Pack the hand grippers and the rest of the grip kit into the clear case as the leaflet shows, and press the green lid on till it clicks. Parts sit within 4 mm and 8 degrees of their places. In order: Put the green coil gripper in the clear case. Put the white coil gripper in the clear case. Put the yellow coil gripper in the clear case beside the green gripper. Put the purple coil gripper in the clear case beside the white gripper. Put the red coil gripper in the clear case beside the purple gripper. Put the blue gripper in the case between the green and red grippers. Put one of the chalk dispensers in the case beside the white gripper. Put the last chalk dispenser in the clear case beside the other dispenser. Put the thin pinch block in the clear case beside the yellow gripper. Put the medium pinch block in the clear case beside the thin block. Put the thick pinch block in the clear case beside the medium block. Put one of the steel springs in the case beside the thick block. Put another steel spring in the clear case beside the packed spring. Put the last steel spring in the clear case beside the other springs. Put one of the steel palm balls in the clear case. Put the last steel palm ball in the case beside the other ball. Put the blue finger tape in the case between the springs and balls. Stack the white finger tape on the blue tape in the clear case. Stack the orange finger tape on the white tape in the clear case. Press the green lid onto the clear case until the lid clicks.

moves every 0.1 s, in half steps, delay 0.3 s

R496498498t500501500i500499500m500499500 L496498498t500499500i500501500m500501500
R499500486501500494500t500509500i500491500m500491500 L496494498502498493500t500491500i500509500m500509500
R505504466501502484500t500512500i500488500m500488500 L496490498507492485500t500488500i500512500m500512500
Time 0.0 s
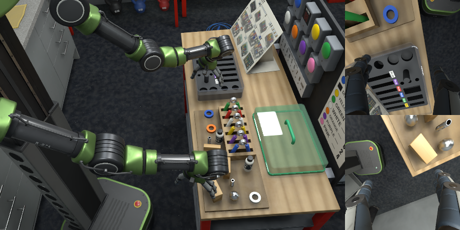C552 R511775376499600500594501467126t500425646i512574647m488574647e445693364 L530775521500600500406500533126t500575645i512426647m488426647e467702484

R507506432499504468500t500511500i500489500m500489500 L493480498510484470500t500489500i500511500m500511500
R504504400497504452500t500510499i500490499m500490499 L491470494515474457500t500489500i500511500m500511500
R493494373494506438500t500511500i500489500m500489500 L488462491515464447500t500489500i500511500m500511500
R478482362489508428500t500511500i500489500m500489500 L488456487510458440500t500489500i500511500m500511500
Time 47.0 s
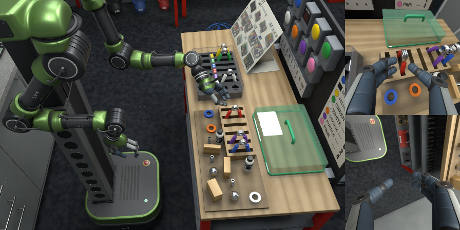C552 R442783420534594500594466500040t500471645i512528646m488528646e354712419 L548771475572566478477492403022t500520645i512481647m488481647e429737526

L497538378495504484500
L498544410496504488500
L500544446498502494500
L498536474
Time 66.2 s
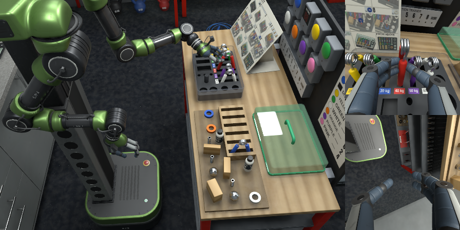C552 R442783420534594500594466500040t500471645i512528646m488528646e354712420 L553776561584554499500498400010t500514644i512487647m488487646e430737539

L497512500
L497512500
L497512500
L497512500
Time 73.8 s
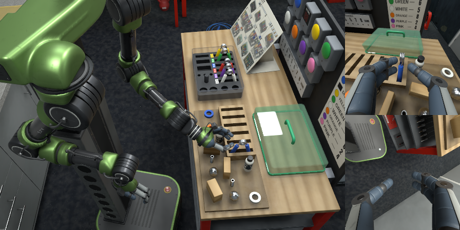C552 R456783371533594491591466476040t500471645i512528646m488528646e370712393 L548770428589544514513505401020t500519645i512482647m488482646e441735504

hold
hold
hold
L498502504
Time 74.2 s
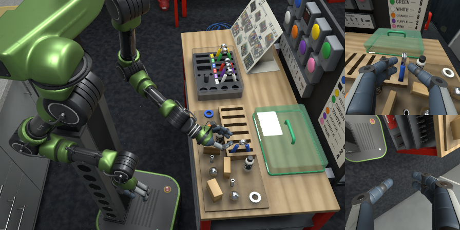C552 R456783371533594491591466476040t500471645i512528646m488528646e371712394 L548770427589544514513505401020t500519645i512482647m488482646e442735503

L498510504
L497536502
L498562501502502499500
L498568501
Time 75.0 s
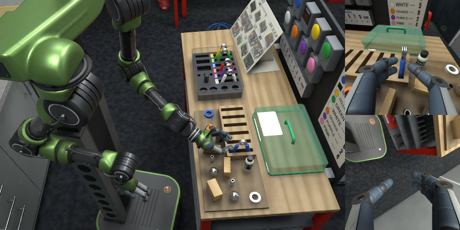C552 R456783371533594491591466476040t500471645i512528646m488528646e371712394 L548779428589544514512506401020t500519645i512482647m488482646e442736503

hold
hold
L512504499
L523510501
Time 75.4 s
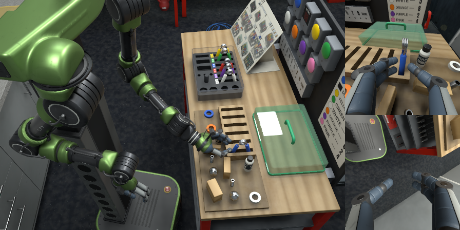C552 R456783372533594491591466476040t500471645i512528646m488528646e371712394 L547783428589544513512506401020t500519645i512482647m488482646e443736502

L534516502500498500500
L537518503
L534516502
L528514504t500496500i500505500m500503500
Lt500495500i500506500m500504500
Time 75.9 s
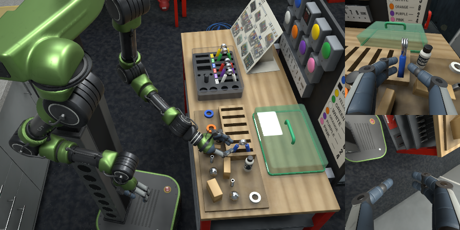C552 R456783372533594491591466476040t500471645i512528646m488528646e371712394 L551785428589544514513506401020t500519645i512482647m488482646e444737499

Lt500495500m500504500
Lt500495500i500500499m500504500
Lt500496498i500505498m500502499
Lt500488495i500511496m500508497
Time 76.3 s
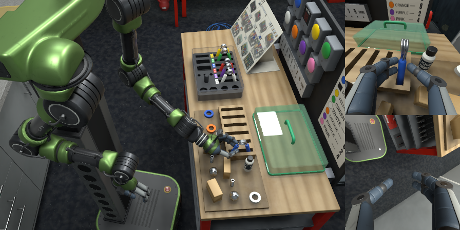C552 R456783372533594491591466476040t500471645i512528646m488528646e371712394 L555787429589544514513506401015t500516646i512484647m488484646e445737497

Lt500482490i500518493m500514494
Lt500480490i500518492m500516493
L500496500
L500478500i500518492
L500456500
L500434500m500515494
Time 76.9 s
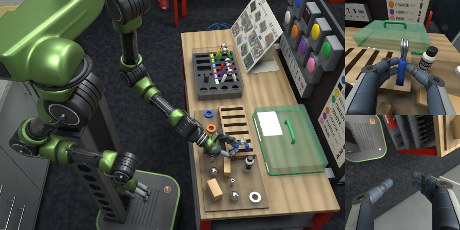C552 R456783372533594491591466476040t500471645i512528646m488528646e371712394 L556787429589544514513506401011t500513644i512486647m488486646e445737497

L501418504
L501396519506498511500
L501382539512498523500
L500384574514500532500
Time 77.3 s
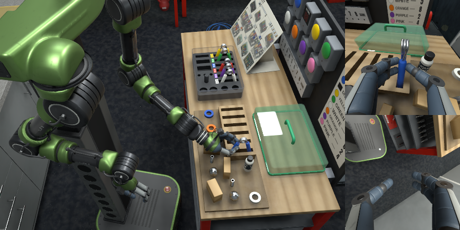C552 R456783372533594491591466476040t500471645i512528646m488528646e371712394 L556780429589544514513506401010t500513644i512486647m488486646e444737498

L497400607512502536500
L494422634506502535500
L495440648503500535500
L496456657497498532500
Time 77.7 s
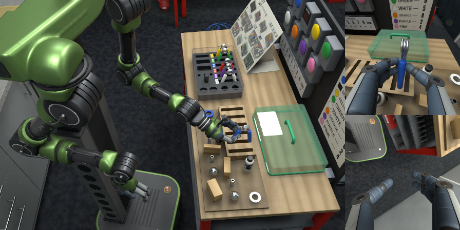C552 R456783371533594491591466476040t500471645i512528646m488528646e371712394 L556762437582554518513513402010t500513644i512486647m488486646e440736498

L497466661493496530500
L497474664486494525500
L498478666485494521500
L498484668482492513500
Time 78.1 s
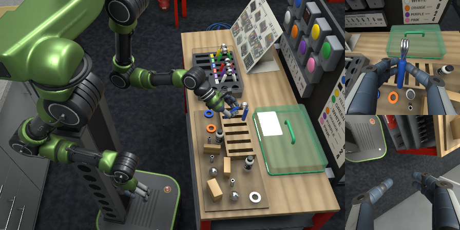C552 R456783372533594491591466476040t500471645i512528646m488528646e371712394 L555752461570569517509515402010t500513644i512486647m488486646e435736490

L496488670480492507500
L494492671480492500500
L494494671482492496500
L493496669486492488500
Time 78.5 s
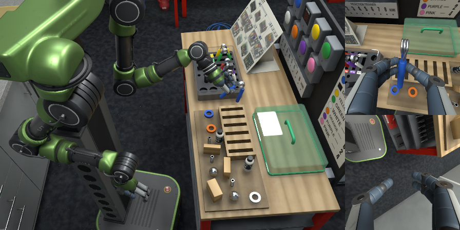C552 R456783372533594491591466476040t500471645i512528646m488528646e371712394 L554748488562578511509507401010t500513644i512486647m488486646e442737481

L493500669490492483500
L490504669493494478500
L490506669498494474500
L492510668503496470500
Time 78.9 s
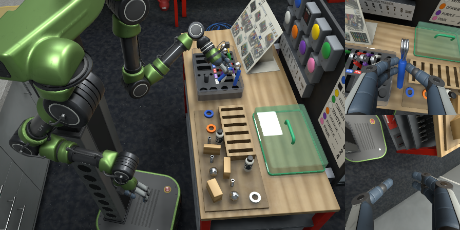C552 R456783372533594491591466476040t500471645i512528646m488528646e371712394 L554747516565576505512496401010t500513644i512486647m488486646e453738483

L491514666507496470500
L492524660512496469500
L492536650516496468500
L492560618517496473500
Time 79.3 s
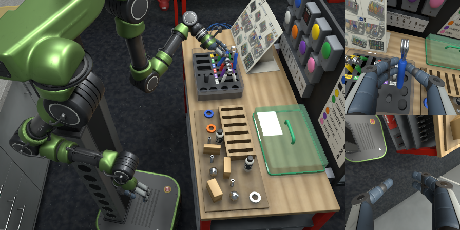C552 R456783372533594491591466476040t500471645i512528646m488528646e371712394 L553748544576565505513492401010t500513644i512486647m488486646e461738493

L493584582518498477500
L496604542513498488500
L497608517
L498592501
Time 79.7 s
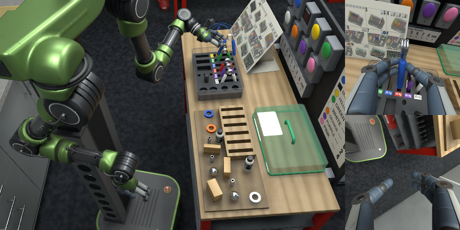C552 R456783372533594491591466476040t500471645i512528646m488528646e371712394 L552754568586549510513498401010t500513644i512486647m488486646e465736502

L498568497
L498538497
hold
hold
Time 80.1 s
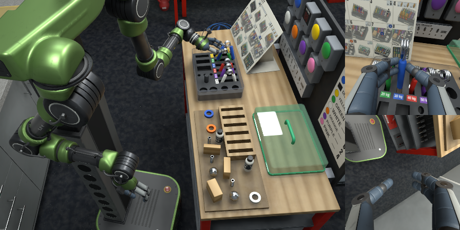C552 R456783372533594491591466476040t500471645i512528646m488528646e371712394 L552771571588545512513502401010t500513644i512486647m488486646e465736504

hold
hold
hold
Lt500482492m500516494
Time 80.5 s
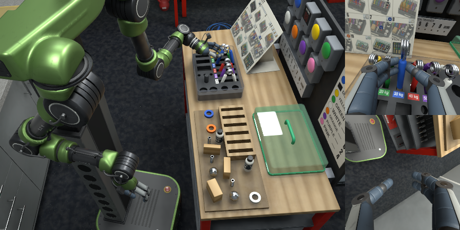C552 R456783372533594491591466476040t500471645i512528646m488528646e371712394 L552775571588546513514502401010t500513644i512486647m488486646e465736504

L499496496
hold
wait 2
L499498498500500497500
L498500501501502494500
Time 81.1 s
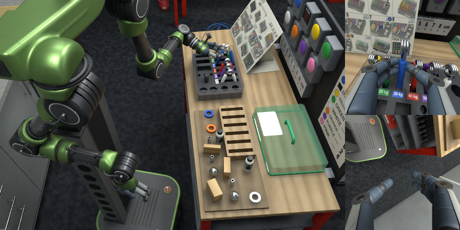C552 R456783372533594491591466476040t500471645i512528646m488528646e371712394 L552775571588546513514502401010t500514645i512486647m488486646e465736503

L497502502500502490500
L497506502500502490500
L497510500
L499512498
L499512498
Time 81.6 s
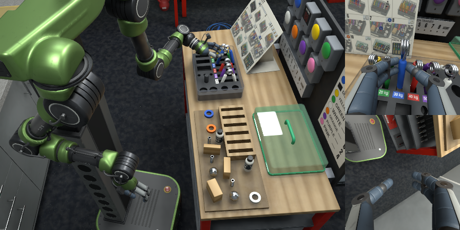C552 R456783372533594491591466476040t500471645i512528646m488528646e371712394 L552775571590543512513501401010t500514645i512486647m488486646e465736504

L499512498
L498512497
L499512498
L499512498
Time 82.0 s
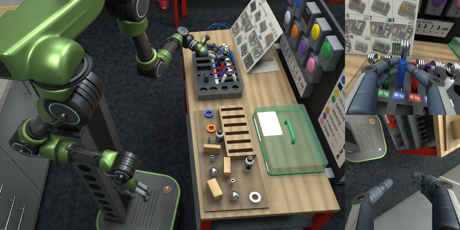C552 R456783372533594491591466476040t500471645i512528646m488528646e371712394 L552777572590541512512501401010t500514645i512486647m488486646e465736505

L500512497
L500512497
L500510497
L499512498
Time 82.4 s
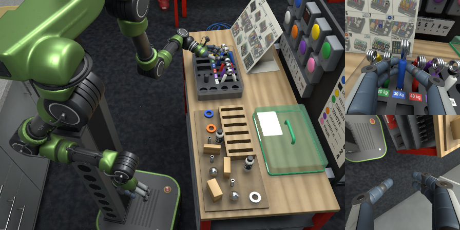C552 R456783372533594491591466476040t500471645i512528646m488528646e371712394 L551780572590541512513501401010t500514645i512486647m488486646e465736506

L499512498
L499512498
L499510498
L499512498
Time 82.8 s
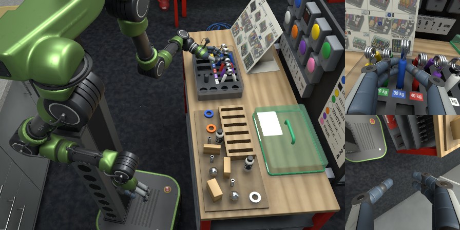C552 R456783372533594491591466476040t500471645i512528646m488528646e371712394 L552782572590541512512501401010t500514645i512486647m488486646e466736506

L499512498
L499512498
L498512497
L498512497
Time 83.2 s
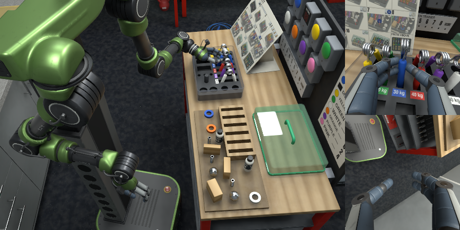C552 R456783372533594491591466476040t500471645i512528646m488528646e371712394 L552784572590541512512501401010t500514645i512486647m488486646e466735507

L499510498
L499510498
hold
hold
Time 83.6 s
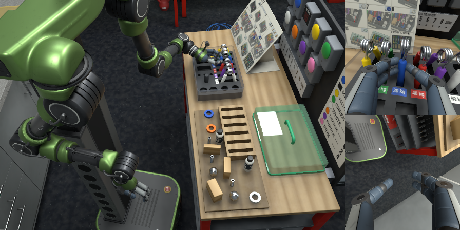C552 R456783372533594491591466476040t500471645i512528646m488528646e371712394 L551787572590541512513501401010t500514645i512486647m488486646e466735508

L500500497
hold
hold
hold
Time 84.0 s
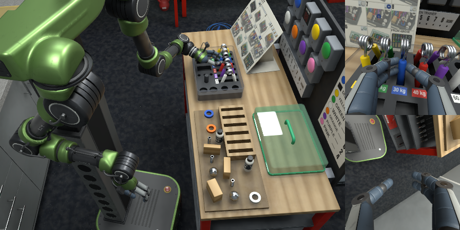C552 R456783372533594491591466476040t500471645i512528646m488528646e371712394 L552788572590541512513501401010t500514645i512486647m488486646e466735508

Lt500491497i500509497m500508497
Lt500501500i500501500m500501500
Lt500501500i500498500m500498500
Lt500501500
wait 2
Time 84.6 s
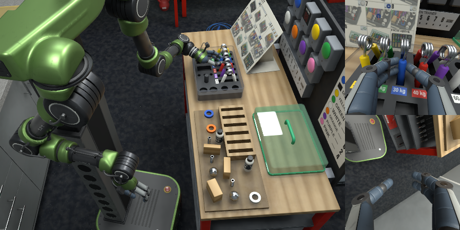C552 R456783372533594491591466476040t500471645i512528646m488528646e371712394 L552788571590541512513501401013t500516645i512485647m488486646e467735508

L488494497t500500499
L471486494
L453474490t500505500i500495500m500496500
L443464483500500503500t500506501
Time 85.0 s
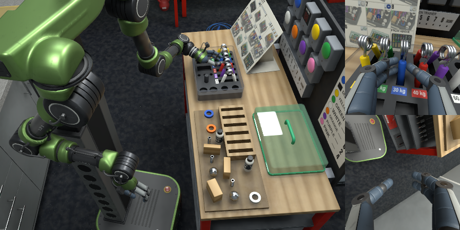C552 R456783372533594491591466476040t500471645i512528646m488528646e371712394 L552788571590541512513501401015t500516645i512483647m488484646e466735508

L446456458498498507500m500496501
L461454420493498515500m500497501
L479456381488496524500
L495462355485494531500t500501500m500499500
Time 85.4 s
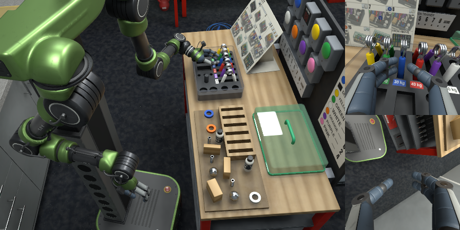C552 R456783372533594491591466476040t500471645i512528646m488528646e371712393 L544784570590542512513501401023t500520645i512480647m488481646e462737501

L501470340483490537500
L503476336481488541500
L503480336480486544500
L504484338480486547500
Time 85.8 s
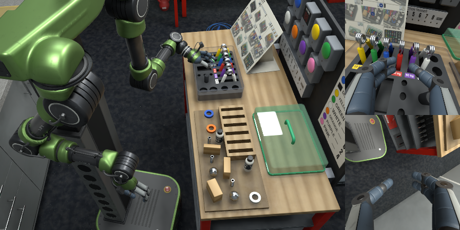C552 R456783372533594491591466476040t500471645i512528646m488528646e371712393 L540778551583555511516497401026t500522645i512479647m488479647e455738481

L506486336481486549500
L506488336481484549500
L506492336482482550500
L506494336484480549500
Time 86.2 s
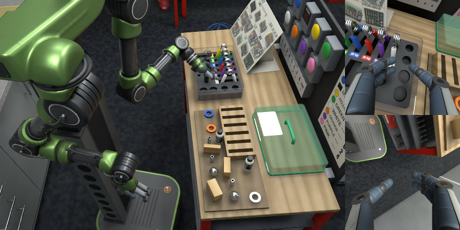C552 R456783372533594491591466476040t500471645i512528646m488528646e371712393 L541775523564576510526492404026t500522645i512479647m488479647e441736470

L506496336486480548500
L506496336487480547500
L508498335489482546500
L506500336489482543500
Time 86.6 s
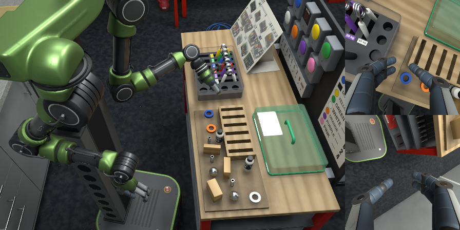C552 R456783372533594491591466476040t500471645i512528646m488528646e371712393 L541774495537592508539493408026t500522645i512478647m488479647e434735478

L506504344491484539500
L504506358494488532500
L502508384495492524500
L500508416496494515500
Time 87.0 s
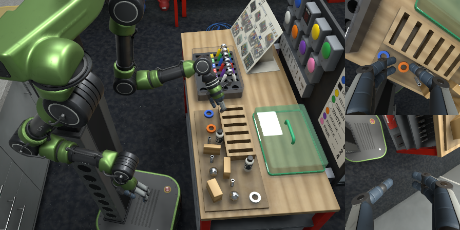C552 R456783372533594491591466476040t500471645i512528646m488528646e371712394 L541774468512599506550499413026t500522645i512478647m488479647e444738487

L498508447
L500506473
hold
hold
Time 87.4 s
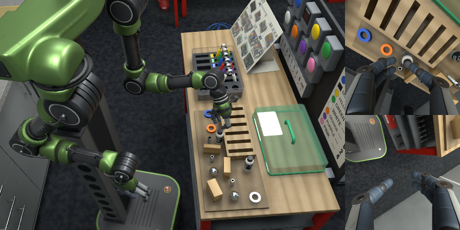C552 R456783371533594491591466476040t500471645i512528646m488528646e371712393 L541775449498600504554504416026t500522645i512478647m488479647e453738487

hold
hold
hold
hold
L500500503
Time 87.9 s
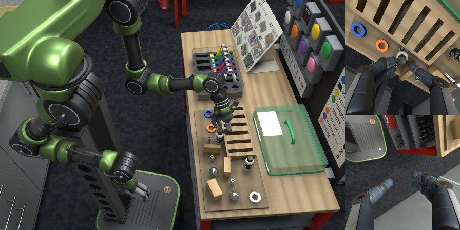C552 R456783372533594491591466476040t500471645i512528646m488528646e371712394 L541776447498600503554504416026t500522645i512478647m488479647e453738486

hold
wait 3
L500516500
L500532500
L500544500
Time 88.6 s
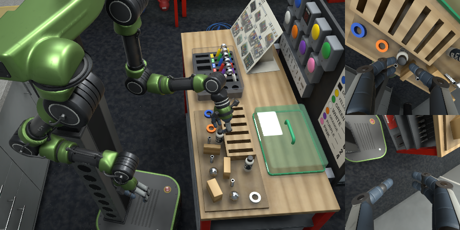C552 R456783372533594491591466476040t500471645i512528646m488528646e371712394 L541776447498600503554504416026t500522645i512478647m488479647e453738486

L500540500t500496500i500505500m500504500
L498528501t500495500i500506500m500505500
Lt500495500m500505500
Lt500495500i500506500m500505500
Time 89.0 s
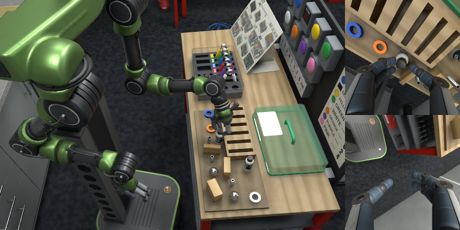C552 R456783372533594491591466476040t500471645i512528646m488528646e371712394 L542782447497600503554504416025t500522645i512479647m488479647e452738487

Lt500499500i500501500m500505500
Lt500497499i500503499m500503499
Lt500491496i500508497m500507497
Lt500485493i500512495m500510495
L500498500t500486494i500511496m500509496
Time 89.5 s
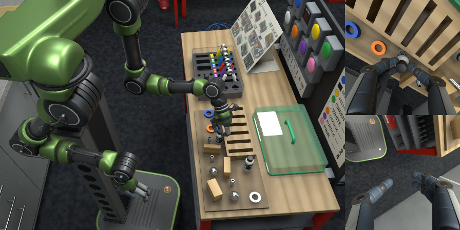C552 R456783372533594491591466476040t500471645i512528646m488528646e371712394 L541783448498600503554504416017t500518646i512484647m488484647e452738487

L500478500i500511496m500510496
L498454501m500511496
L493418510t500487495i500512496
L485392523
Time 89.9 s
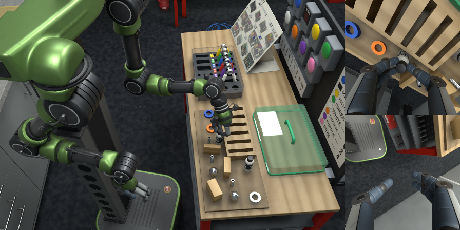C552 R456783372533594491591466476040t500471645i512528646m488528646e371712394 L541783448498600503554504416014t500516644i512485647m488484646e452738487

L476380548500498500500t500486494i500513495m500512495
L470384577m500512496
L474404606
L483428629
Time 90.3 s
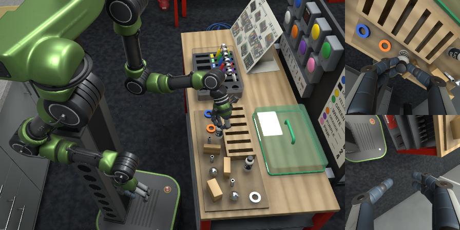C552 R456783372533594491591466476040t500471645i512528646m488528646e371712394 L540767451498600503554503416014t500516644i512485647m488485646e452738486

L499450643
L516466650
L532480651
L548490649
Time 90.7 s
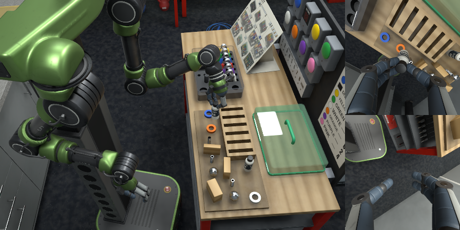C552 R456783372533594491591466476040t500471645i512528646m488528646e371712394 L536754470498600502555503417013t500516644i512485647m488485646e452738485

L560500645
L570506642
L580516635
L587526627
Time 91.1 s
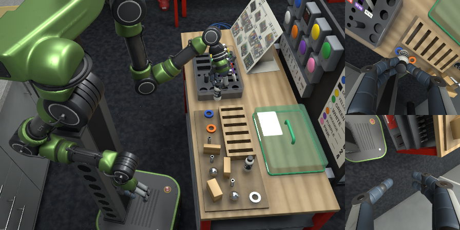C552 R456783372533594491591466476040t500471645i512528646m488528646e371712394 L543751495498600502555503417013t500516644i512485647m488485646e463738487

L592544614502500499500
L590562598
L575578571
L554584547
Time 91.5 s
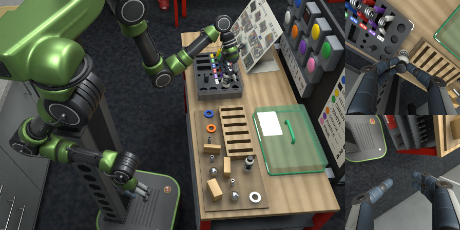C552 R456783372533594491591466476040t500471645i512528646m488528646e371712394 L557755516497600502555503416013t500516644i512485647m488485646e478735496

L531574525
L513556510
L502534503
hold
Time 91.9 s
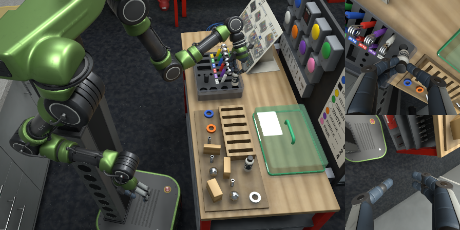C552 R456783372533594491591466476040t500471645i512528646m488528646e371712394 L568769526497600502555503416013t500516644i512485647m488485646e486733501

hold
L499500498
hold
hold
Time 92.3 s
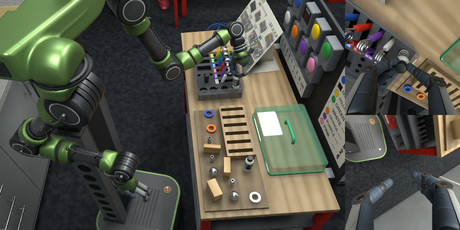C552 R456783372533594491591466476040t500471645i512528646m488528646e371712394 L569773527498600503555504417013t500516644i512485647m488485646e485733500

hold
hold
L498496497
Lt500487495m500513495
hold
L496498498
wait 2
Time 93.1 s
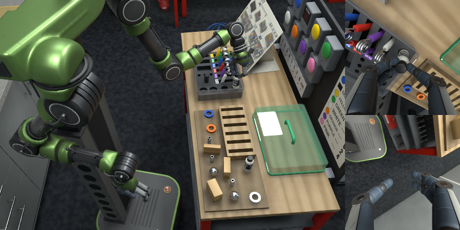C552 R456783372533594491591466476040t500471645i512528646m488528646e371712394 L569773527498600503555504417013t500516644i512485647m488485646e485733500

hold
L500498500501500502500
L503498500505500504500
L504502499506500505500
L503506498
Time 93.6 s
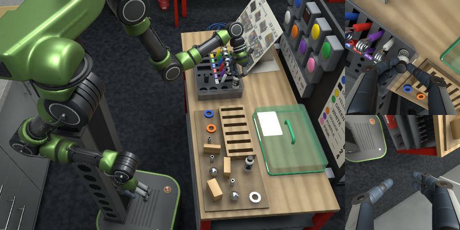C552 R456783372533594491591466476040t500471645i512528646m488528646e371712394 L568773527498600503555504417013t500516644i512485647m488485646e485733500

L500510497
L499512498
L497512500
L497512500
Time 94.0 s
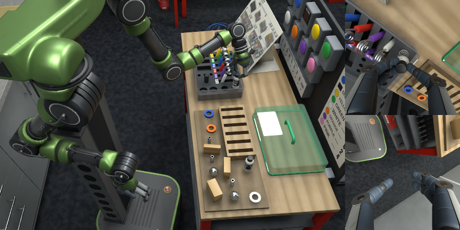C552 R456783372533594491591466476040t500471645i512528646m488528646e371712394 L569774527495600506555507417013t500516644i512485647m488485646e486732500

L497512500
L499512498
L499512498
L499512498
